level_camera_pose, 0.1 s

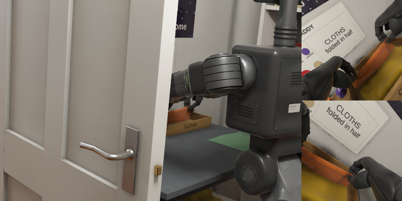R 216 460 2148, -31 90 31, -63 -44 64, 0, tips 17 44 122, 24 60 124, 5 54 125, -10 43 56, -22 42 51. L 82 459 2004, -21 90 39, 42 44 -79, 0, tips 15 -44 123, 23 -55 125, 5 -53 124, -10 -43 56, -22 -42 51. Base. Camera 537, 2 20 98, 100 -8 0
R554615787469590531437456564000t500500500i500500500m500500500r500500500l500500500 L520615751479590539542544421000t500500500i500500500m500500500r500500500l500500500 B500500500

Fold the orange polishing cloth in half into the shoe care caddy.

R556618785471591529436459565000t501516492i499494497m500490495 L523617749480591536543541420000t503484493i498510496m500508496r499500500l501500500
